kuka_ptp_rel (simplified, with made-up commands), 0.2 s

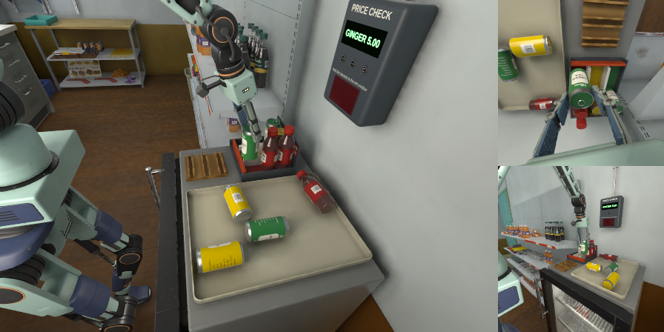R joints 15 23 22 105 -8 35 -8, 587 46 185, 32 9 -94, -29 96 0, 52. Torso joints 415. Base. Camera 421 -515 536, 22 74 -64, 97 -25 5

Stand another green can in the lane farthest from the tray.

PTP_REL {A1 -8.16, A2 0.14, A3 -1.89, A4 -0.92, A5 -2.80, A6 0.24, A7 9.82}
GRIP(44.5)
